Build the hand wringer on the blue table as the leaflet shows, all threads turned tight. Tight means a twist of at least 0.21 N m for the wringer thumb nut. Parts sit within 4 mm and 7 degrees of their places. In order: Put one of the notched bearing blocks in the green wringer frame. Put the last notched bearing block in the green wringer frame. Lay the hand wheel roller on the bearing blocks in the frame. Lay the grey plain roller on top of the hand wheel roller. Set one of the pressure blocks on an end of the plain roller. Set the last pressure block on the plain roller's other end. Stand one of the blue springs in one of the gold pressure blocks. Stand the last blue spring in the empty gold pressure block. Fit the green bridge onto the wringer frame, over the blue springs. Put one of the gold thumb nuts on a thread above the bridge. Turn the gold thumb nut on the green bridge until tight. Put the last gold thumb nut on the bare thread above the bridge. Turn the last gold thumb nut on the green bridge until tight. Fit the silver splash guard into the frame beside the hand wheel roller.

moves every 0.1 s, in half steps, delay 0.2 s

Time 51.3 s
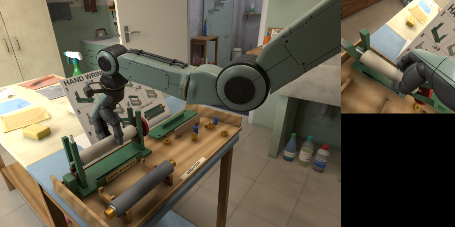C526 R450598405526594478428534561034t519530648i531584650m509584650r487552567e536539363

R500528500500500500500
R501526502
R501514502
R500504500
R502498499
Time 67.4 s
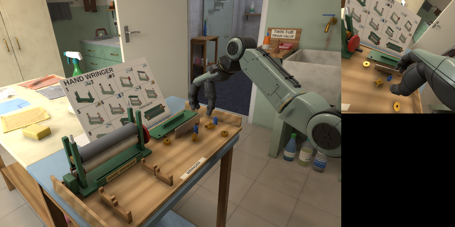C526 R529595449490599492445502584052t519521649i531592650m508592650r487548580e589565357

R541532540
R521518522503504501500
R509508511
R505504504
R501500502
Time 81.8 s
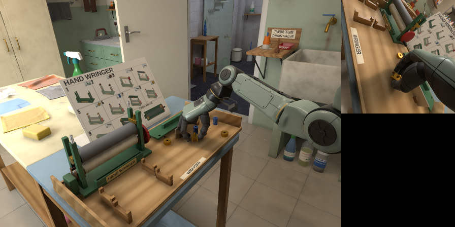C526 R517617438500599513400500502022t520536649i531577651m509577650r487548580e586564358

Rt501512497i499495499m499496498r500501497
Rt502519495i499492498m499493497r500500496
R500496500t502520495i499491498m500492497
R500490500t502518495i499491497r500500497
R492478491502498499500i498490497m500491497r500500497
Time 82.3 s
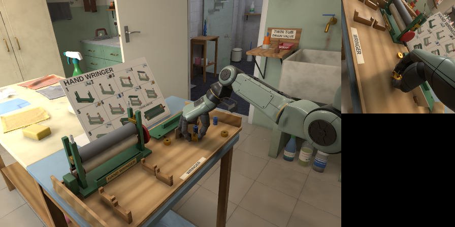C526 R517617438500599513400500502018t520538648i531575650m508575649r487549576e586564358

R476466475502492499500r500500497
R457454456500484500500r500501497
R440444437500478500500m499491496r500501497
R430438426500474500500
R424436420498472501500r500501497
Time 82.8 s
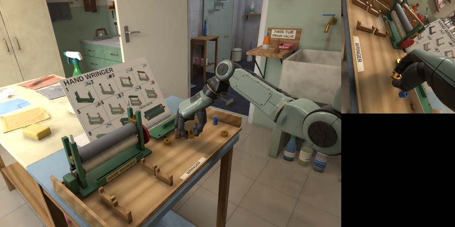C526 R511608431499599514400500493018t520538648i531575650m509575650r487549572e583564356

R423434421498472501500
R419434424498474501500
R415436428497474499500r500501498
R410436432497474499500
R405436438498476501500
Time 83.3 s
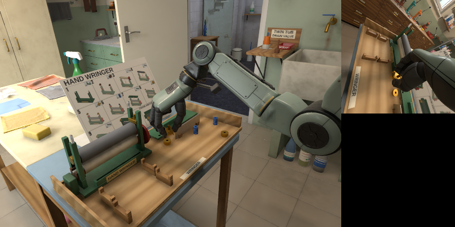C526 R487589408496599514406501466018t520538648i530575650m508575649r487551568e572561357

R404436443498478501500
R401438447498478501500
R398438449498478501500
R394440454499478503500
R393442457499478503500
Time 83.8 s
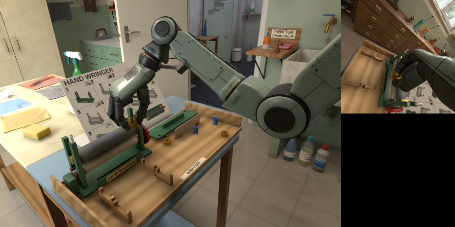C526 R460572392493599512416501446018t520538648i530575650m508575649r487551567e551550362

R395450459498480501500
R398460461501480502500
R417484468501480502500t501517495
R444518479499482503500
R471544492499484503500
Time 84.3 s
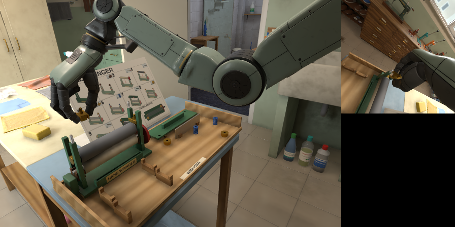C526 R434560381491599511427501431018t520538648i530575650m508575649r487551567e528530364

R491558501499488503500
R501552502499494503500
R503532501
R501514502
R501508502500498500500
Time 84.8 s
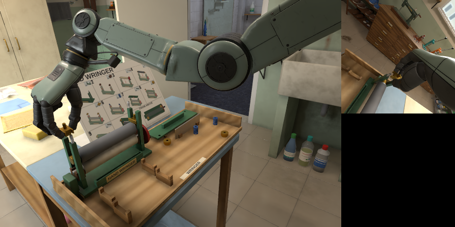C526 R428572379490599509435500424018t520538648i530575650m508575649r487551567e526528364

hold
R500500500
hold
hold
hold
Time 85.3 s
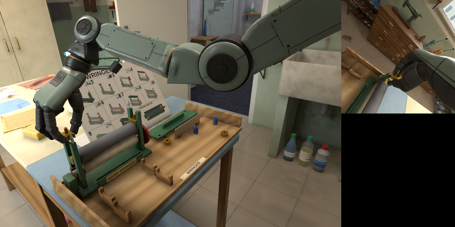C526 R428574379489599509436500423018t520538648i530575650m508575649r487551567e526528364

hold
R500504500499500503500
R500510500497500507500
R500512500
R501510502
R500510500498500501500t500517495
R500508500
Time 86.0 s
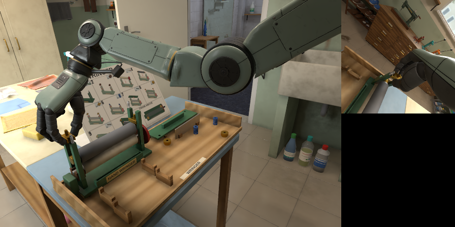C526 R428576379487599507436497423018t520538648i530575650m508575649r487551567e528530364

hold
hold
hold
R500508500
R500520500
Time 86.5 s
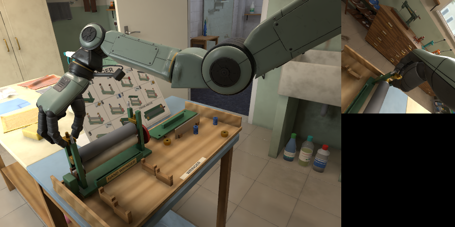C526 R428577379486599507436496423018t519538649i530575650m508575649r487551567e528530364

R499532498
R501536497
R502528499
R500516500
hold
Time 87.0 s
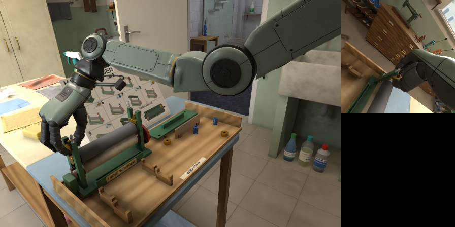C526 R428585379486599507436496423018t519538649i530575650m508575649r487551567e528530364

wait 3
Rt501514496i499493498m500494497
Rt500505499i500498499m500498499
Rt500499500i500501500m500501500
hold
Rt500499500i500501500m500501500
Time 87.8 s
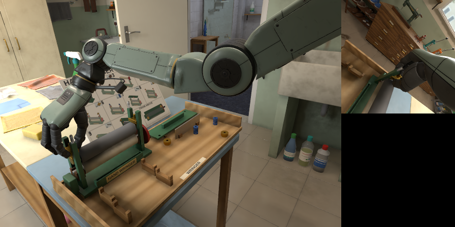C526 R428585379486599507436496423019t519537649i531575650m508576649r487551567e528530364

Ri500501500m500501500
Rt500497500i500503500m500503500
R500502500t500493500i500506500m500506500r500499504
Rt501492500i500505500m500504500r500497507
Rt501493500r500497508
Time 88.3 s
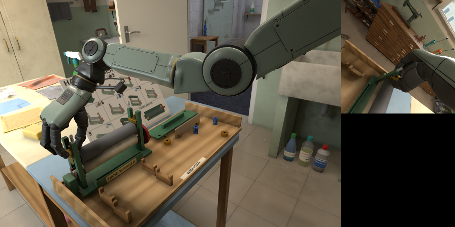C526 R428585379486599507436496423024t519535649i530578650m508579650r487551567e528530364

Rt501495500r500499507
Rr500500505
R500500500r500500504
R500492500t501498500
R500484500t501499500
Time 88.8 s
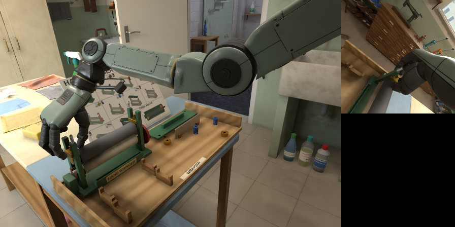C526 R428585379486599507436496423035t519528648i531582650m508582650r487548578e528530364

R500478500t500502500
R502478499t500503500
R500484500
hold
hold
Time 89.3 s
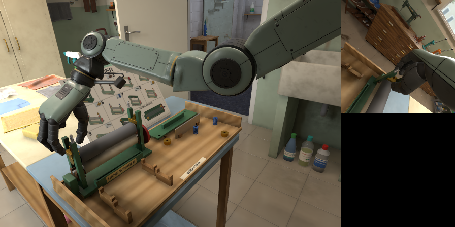C526 R428581379486599507436496423034t520529648i531582650m508582650r487548579e528530364

hold
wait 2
Rt499496501i499506501m500496498
Rt499483503i497520503m498481484
Rt500470502i496533501m499472463
Rt501466499i492531498m500478451
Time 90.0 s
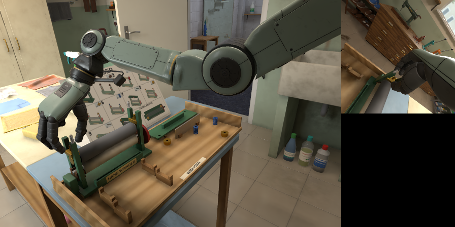C526 R428581379486599507436496423036t520528649i530586651m508579648r487548579e528530364

Rt500473496i493522495m501487460
Ri494511496m501499479
Rt500494498m501499490
hold
hold
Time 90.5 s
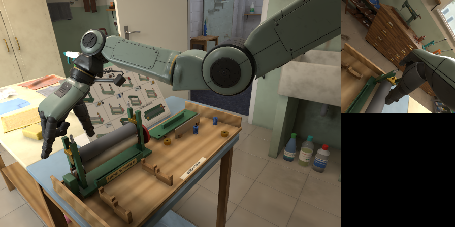C526 R428581379486599507436496423080t519488648i521620650m508554594r487548579e528530364

hold
R502486499t500507501i500499500
R500468500t500510501i500496500
R500444500499500498500t500512501i500493500
R506428506t499511501i499494499
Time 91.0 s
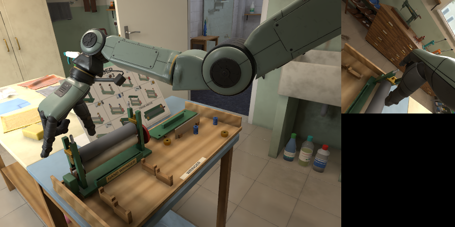C526 R428578379486599507436496423074t520491648i520617651m508552589r487548579e528530364

R529436526500500496500t499511500
R557456547t500512500i500495499
R578480566497500495500t500510500i500493500
R593500581t500510500i500491500
R599516583497500495500t500510500i500490500
